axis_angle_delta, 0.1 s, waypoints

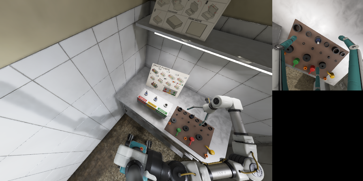R 518 -458 135, -1 0 -100, -32 -95 0, 172, tips 0 -92 200, 80 46 200, -80 46 200. Base. Camera 84 10 996, 51 17 -84, 31 -95 -1

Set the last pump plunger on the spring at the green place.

position: 1.2 0.2 -1.0; gripper: 14.4; thumb: 0.0 1.7 0.0; index: -1.3 -0.8 0.0; middle: 1.3 -0.8 0.0
base: 0.0 0.1 0.0
